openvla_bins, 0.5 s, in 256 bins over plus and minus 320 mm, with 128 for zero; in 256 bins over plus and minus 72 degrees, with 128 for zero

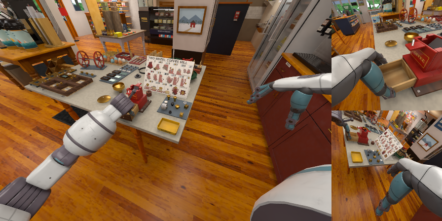R 387 3 413, 0 72 69, -37 -64 67, 119, tips 21 -14 152, 30 130 154, 6 130 155. L -276 11 755, 13 38 91, 94 23 -23, 90, tips 21 -2 153, 33 -113 155, 8 -113 155. Base. Head -22 44. Camera 593, 0 -72 -69

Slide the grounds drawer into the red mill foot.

128 128 128 128 128 128 255 128 128 128 128 128 128 128 128 128 128 124 130 124 129 132 161 128 128 128 128 128 128 128 128 128 128 128 128 128 128
